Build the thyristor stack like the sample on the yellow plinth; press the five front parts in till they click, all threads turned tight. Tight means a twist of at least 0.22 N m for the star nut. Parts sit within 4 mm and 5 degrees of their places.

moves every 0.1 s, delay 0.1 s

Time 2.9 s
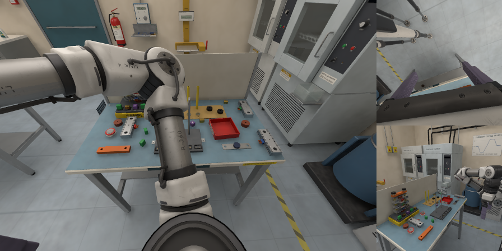C543 R424571260501600500400501510110e482533325

hold
R500497500
R500490500e500491500
R500482500e500482500
R500477500e500477500
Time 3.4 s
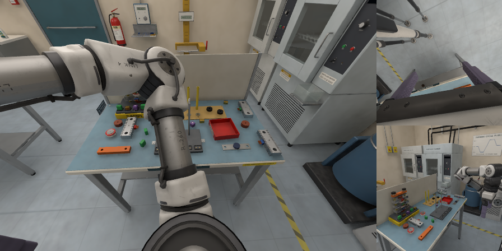C544 R424570260501600500400501510110e482534324

R500476500e500477500
R500478500e500478500
R500484500e500481501
hold
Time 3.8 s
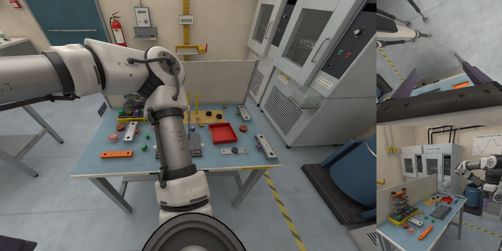C543 R424570260501600500400501510110e482534324

hold
hold
hold
hold
hold
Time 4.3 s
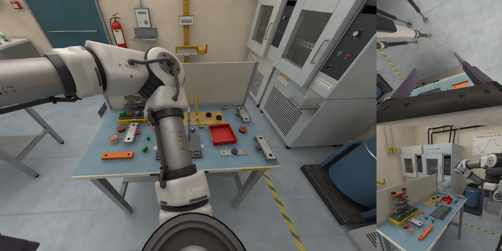C543 R424571260501600500400501510110e482533325

B502504500
B506510500
B511517500
B515524500
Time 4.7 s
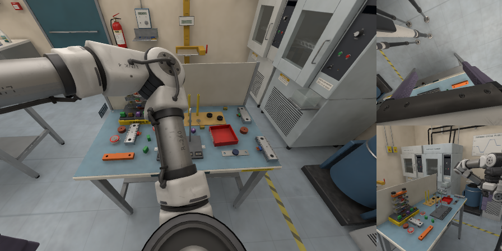C543 R423571260501600500400501510110e483533324

B518530500
B521534500
B523537500
B525540501
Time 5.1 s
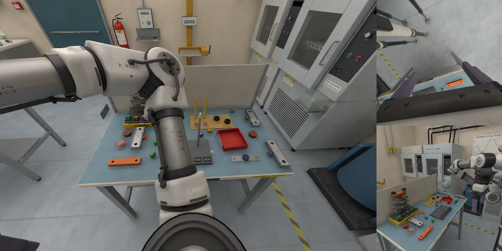C543 R424571260501600500400501510110e484533323

B525541501
B525540500
B524538500
B522536500
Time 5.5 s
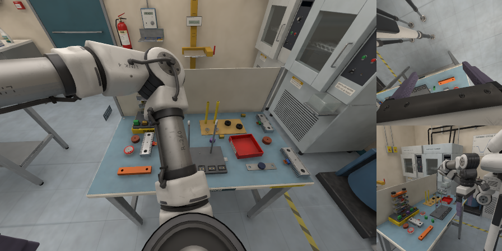C543 R424571260501600500400501510110e484533323

B520532500
B517526500
B513520500
B508514500
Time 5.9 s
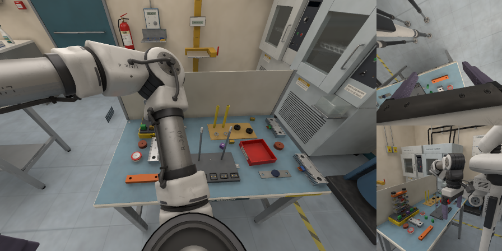C544 R424571260501600499400501510110e484533324

hold
hold
hold
hold
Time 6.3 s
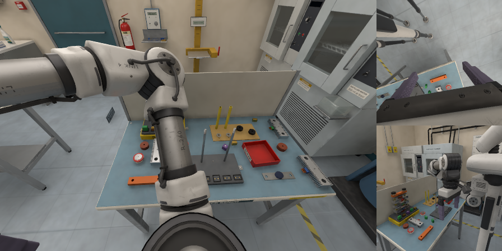C543 R424571260501600500400501510110e482533325

hold
hold
hold
R508501509500501500460
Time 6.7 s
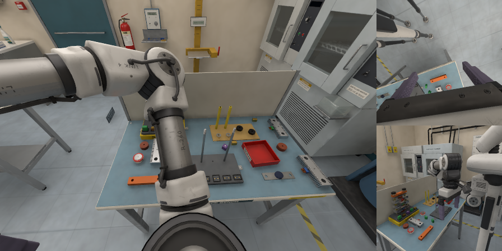C543 R424571260501600500400501510110e482533325

R516502519501501500460
R527503532501502500460
R536505542501503499460
R541505547501503499460
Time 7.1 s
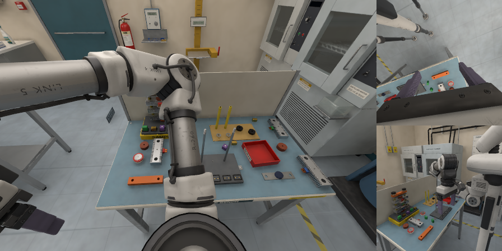C543 R432572270501600500401500512086e491537329

R542505549502503499460e567519504
R542505550502504499472e578506490
R542505550502504498500e580501480
R542505550502503498500e577498470
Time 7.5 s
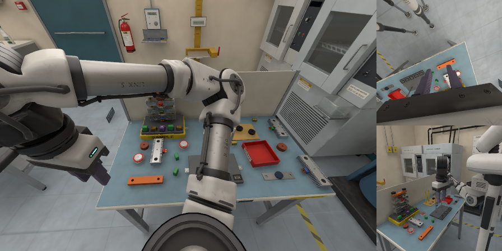C543 R450574291501600502402501517036e520546331

R542506550502503499500e571498463
R542505550502503499500e562499461
R543504551502503499500e551502463
R542504551503504499500e542500463
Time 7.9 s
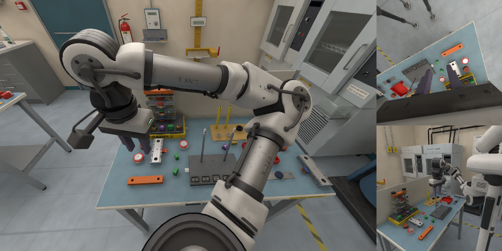C543 R468576312503600504402502522036e550546316

R542505551503504499500e534500466
R543505551502503499500e527497468
R543504552502503499500e521502476
R542504552503503499500e516509485
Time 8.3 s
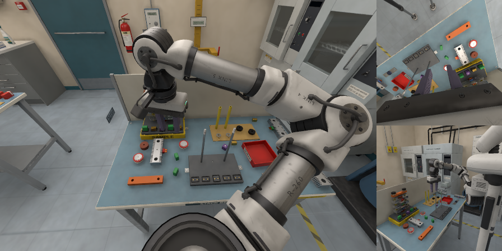C543 R487579333504600506404502527036e565546302

R542505552503503499500e511501485
R542505552503504499500e507496487
R543504551503504499500
R542504552503503500500
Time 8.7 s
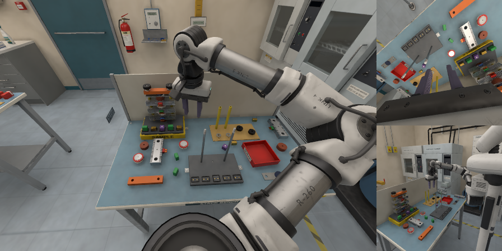C543 R505581354505599509405502532036e570547295

R542504552502503500500
R542504552502504499500
R543504552503504499500
R542504552503503499500
